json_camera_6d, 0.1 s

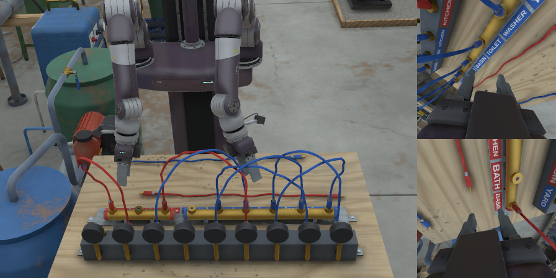R -255 114 1606, -13 89 43, -3 43 -90, 50. L 124 100 1546, 35 86 37, -37 -24 90, 50. Base. Camera 1084, -5 -82 -57
{"right": {"position": [-0.255, 0.114, 1.606], "rotation": [0.991, 0.131, 0.034, -0.026, 0.429, -0.903], "gripper": 0.050}, "left": {"position": [0.124, 0.100, 1.546], "rotation": [-0.862, 0.449, -0.234, -0.369, -0.239, 0.898], "gripper": 0.050}, "base": [0.000, 0.000, 0.000]}

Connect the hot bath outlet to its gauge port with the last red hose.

{"right": {"position": [-0.240, 0.115, 1.611], "rotation": [0.973, 0.186, 0.136, 0.043, 0.435, -0.899], "gripper": 0.050}, "left": {"position": [0.178, 0.106, 1.550], "rotation": [-0.856, 0.511, -0.083, -0.266, -0.298, 0.917], "gripper": 0.050}, "base": [0.000, 0.000, 0.000]}
